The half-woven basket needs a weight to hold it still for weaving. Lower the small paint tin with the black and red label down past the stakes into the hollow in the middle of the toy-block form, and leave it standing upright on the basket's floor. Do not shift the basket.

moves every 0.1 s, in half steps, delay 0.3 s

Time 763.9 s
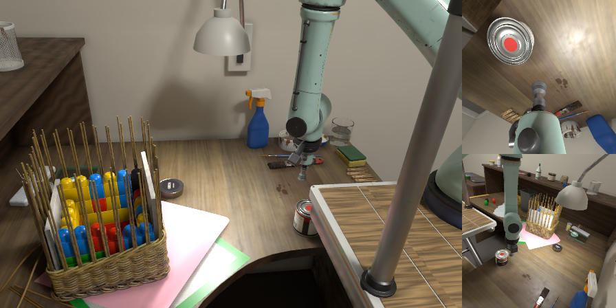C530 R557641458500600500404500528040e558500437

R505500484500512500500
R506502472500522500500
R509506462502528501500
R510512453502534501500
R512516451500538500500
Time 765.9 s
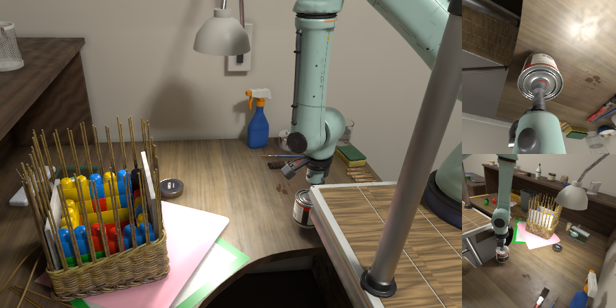C530 R559641440500600500429500570000e552501428

R440414493500496500500
R434418491
R430420490499496502500
R428422489
R428424489499498502500
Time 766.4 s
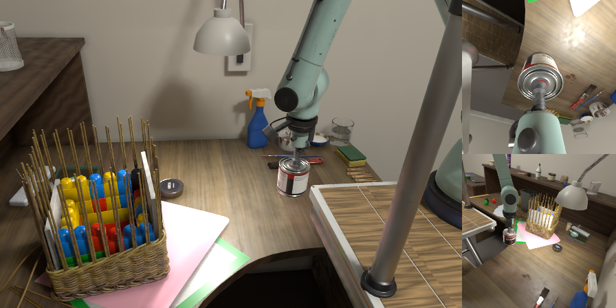C530 R544615438500600499427500568000e567482409

R427426488499498502500
R426426485
R425428484500498500500
R424430485499498502500
R422434484499498502500
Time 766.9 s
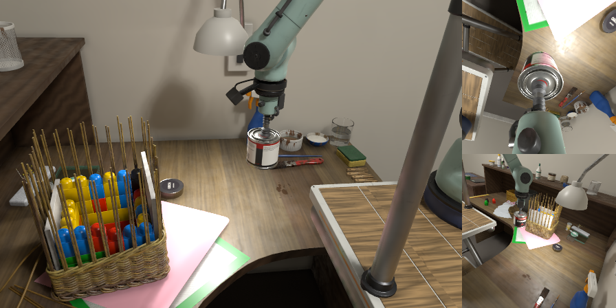C530 R524595435499600498425501567000e576476400

R419436482
R414442481
R412448481499498502500
R408458479
R404466478502498501500
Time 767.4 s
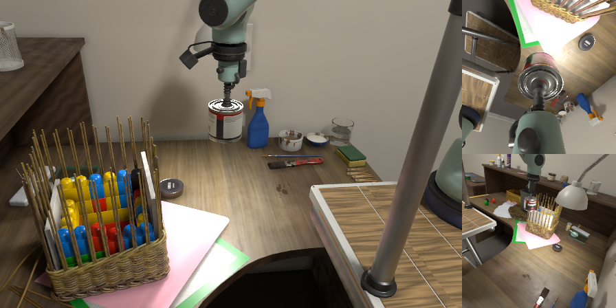C530 R502576431499600498425501566000e575476398

R401474479
R401482479500500503500
R401492479500500503500
R401500479
R401512479502500501500
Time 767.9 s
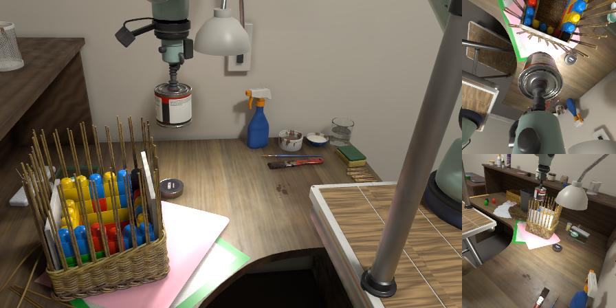C530 R475567425499600498424500565000e561485397

R406524479503500502500
R422536484
R442542487
R466536492
R484524495
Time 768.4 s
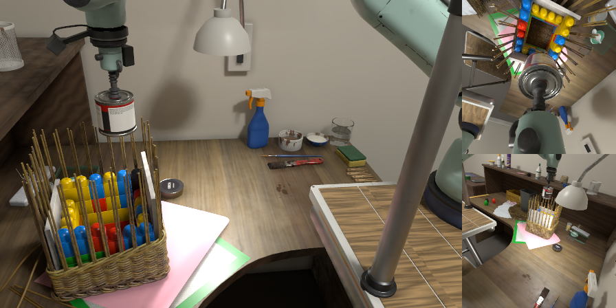C530 R448571420498600499424499565000e541506397

R494508498
R498500499499500502500
hold
hold
R502516497
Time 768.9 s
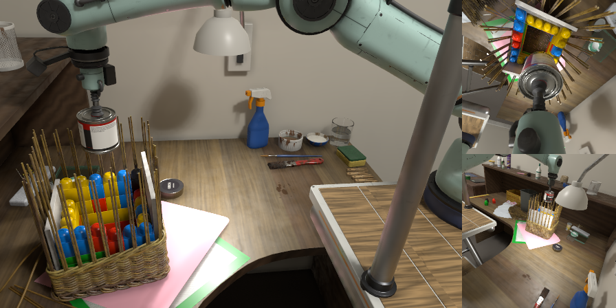C530 R441579419497600499424498564000e533519397

R502538494
R500566493497502498500
R500588493497504498500
R500600493497506498500
R502598491496506499500
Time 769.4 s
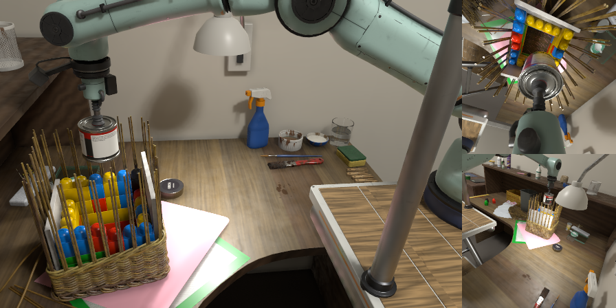C530 R441585418497600499424499565000e533520397

R500598493496504499500
R500596493497504498500
R501588496498504499500
R501580498500504500500
R500572500500504500500
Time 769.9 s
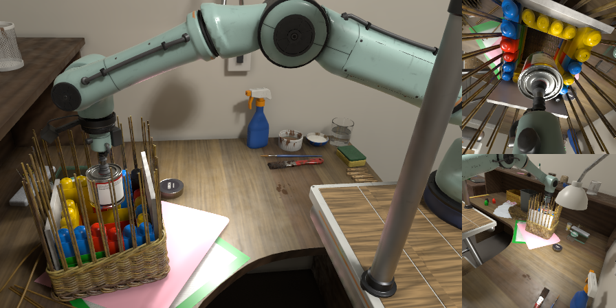C530 R440614416499600495427503568000e527532398

R499564502
R499556504502500501500
R501550506504500501500
R501542506
R500536503503500500500
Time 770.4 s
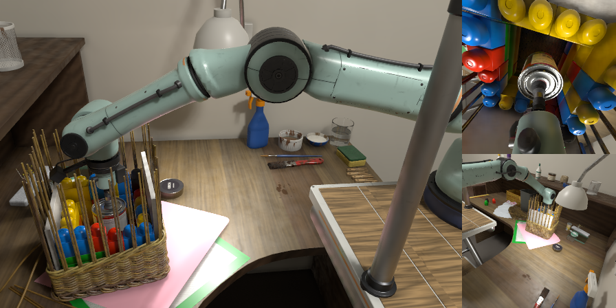C530 R440635416500600494429504570000e523546398

R500528503
R500520500
R503514500
R501508498
R501502498
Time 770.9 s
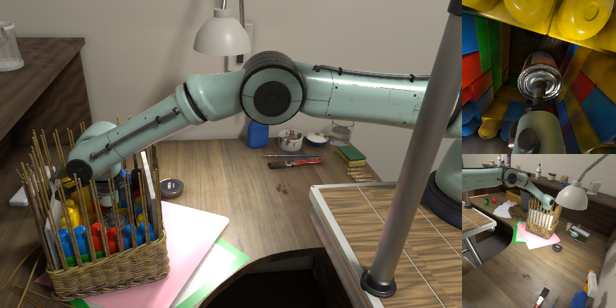C530 R440647418500600497429502570000e522556398

hold
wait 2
R500500500
R500504500
R501506498
R503510500
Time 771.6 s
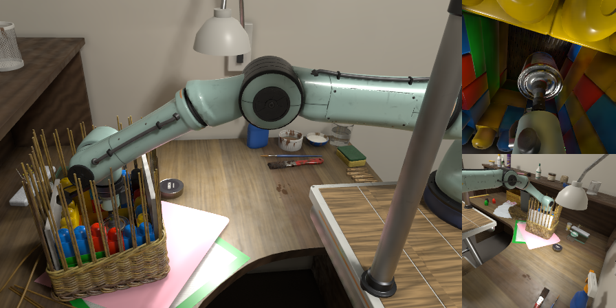C530 R440649418500600497429502570000e522558398

R502496501
hold
hold
hold
hold
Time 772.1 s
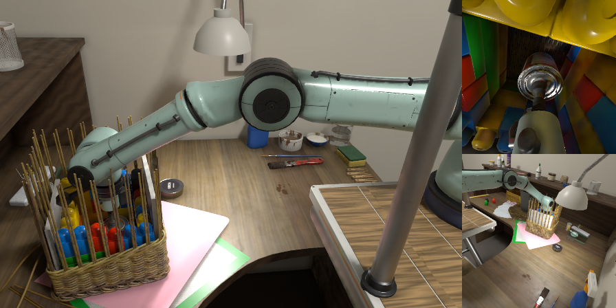C530 R440649418500600497429502570000e522558398

hold
R501498498502500501530
hold
hold
hold
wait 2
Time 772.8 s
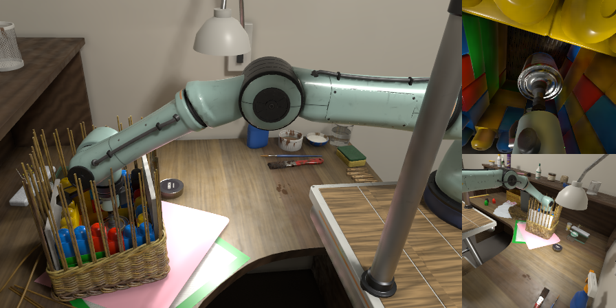C530 R440649418499600498429501570040e522558398

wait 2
R504492498
R504484498500502500500
R502472497
R501460496497500500500
R502450494
R503440492497500500500
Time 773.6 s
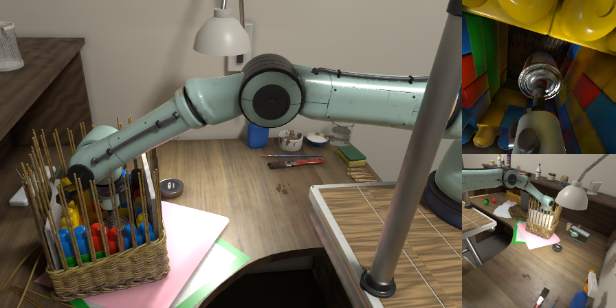C530 R440648418499600497429501571040e522556398

R504430491497500500500
R504422495497498500500
R504416498500496500500
R504410498
R504402498502496501500
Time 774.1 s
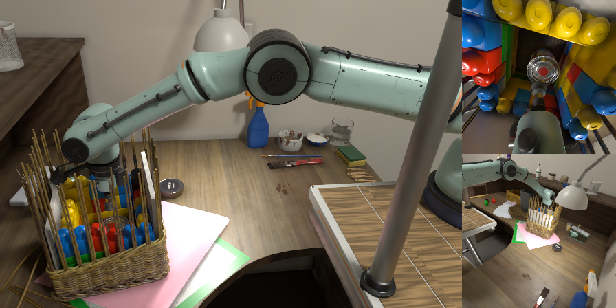C530 R440633416499600495430503571040e524545398

R503396502503494502500
R504392505504494501500
R504392505504494501500
R504398505503494502500
R504408505503496502500
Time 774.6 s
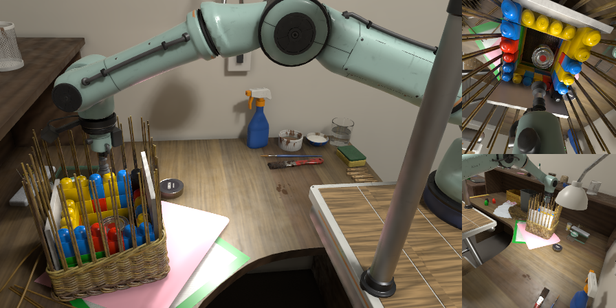C530 R441608416498600496427501568040e528529397

R504428505
R503452502503500500500
R502472501
hold
hold
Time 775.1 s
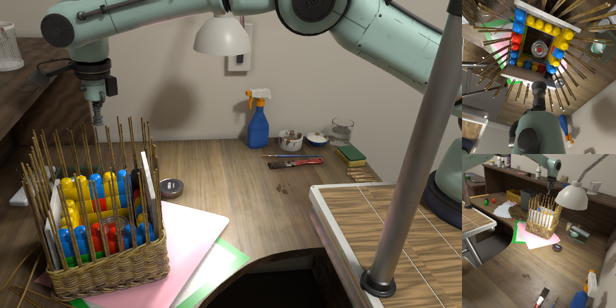C530 R441582418497600499424498565040e533519397

R504498498
hold
hold
hold
hold
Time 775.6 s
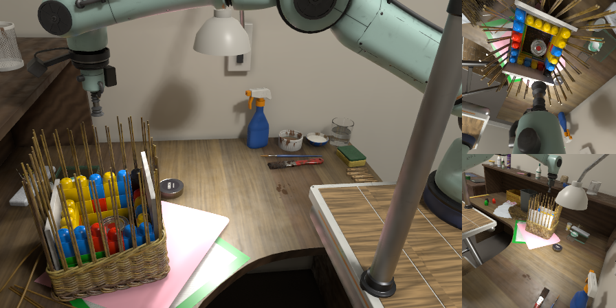C530 R441579419497600500424498565040e533518397

hold
R504496498
hold
hold
hold
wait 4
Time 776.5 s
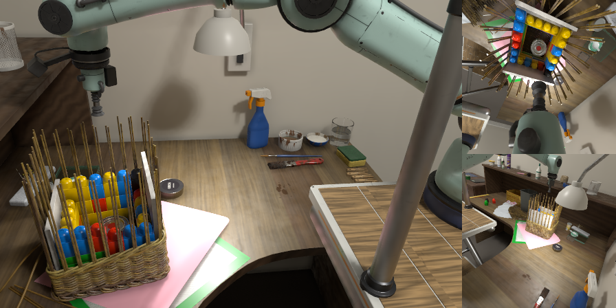C530 R441579418497600500424498565040e534518397

hold
hold
hold
hold
hold
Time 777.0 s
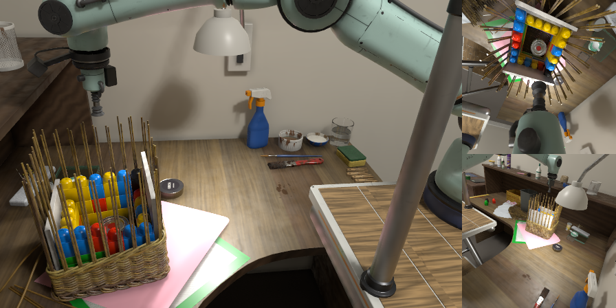C530 R441579418497600500424498565040e534518397

done
